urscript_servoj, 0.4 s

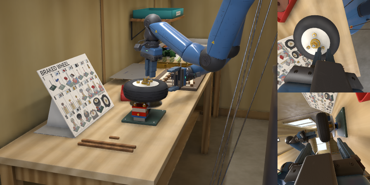R joints 47 1 63 80 -110 -27, 388 -243 129, 41 91 0, 0 0 -100, 88. L joints -32 14 104 2 -113 -99, 450 -21 211, 5 -7 -100, -75 66 -8, 19. Torso joints 817. Camera 179 1456 556, 21 -94 -28, -98 -21 -1
servoj([0.8169, 0.0246, 1.1007, 1.3935, -1.9255, -0.4735]) # right
rq_move(17) # right
servoj([-0.5537, 0.2412, 1.8144, 0.0306, -1.9760, -1.7259]) # left
rq_move(205) # left
set_torso([0.817])

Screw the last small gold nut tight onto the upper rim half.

servoj([-0.5005, 0.1130, 2.0105, 0.1499, -1.9694, -1.1164]) # left
rq_move(96) # left
